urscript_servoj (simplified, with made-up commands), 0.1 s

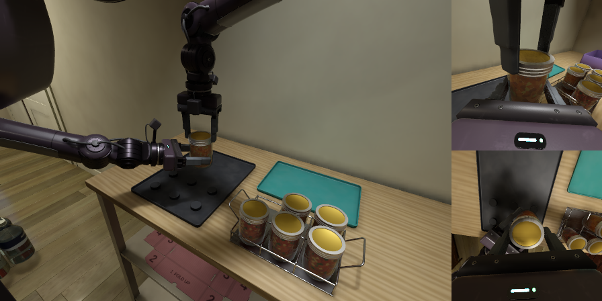R joints 52 96 -71 132 -73 -10 154, 286 -368 212, -1 0 -100, -49 -87 0, 70. L joints 32 -8 -100 64 10 6 37, 287 -374 148, 12 -98 -17, -99 -12 0, 69. Torso joints 929. Base. Camera -285 -307 476, 85 -20 -48, -22 -98 3
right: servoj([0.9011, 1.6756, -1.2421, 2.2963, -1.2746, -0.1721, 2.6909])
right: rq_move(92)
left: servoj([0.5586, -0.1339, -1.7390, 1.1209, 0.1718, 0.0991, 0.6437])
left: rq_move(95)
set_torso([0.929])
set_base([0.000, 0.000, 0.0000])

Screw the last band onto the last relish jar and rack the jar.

right: servoj([0.9023, 1.6748, -1.2398, 2.2996, -1.2789, -0.1734, 2.6946])
right: rq_move(108)
left: servoj([0.5603, -0.1348, -1.7408, 1.1231, 0.1702, 0.0931, 0.6409])
left: rq_move(42)
set_base([0.000, 0.000, 0.0003])
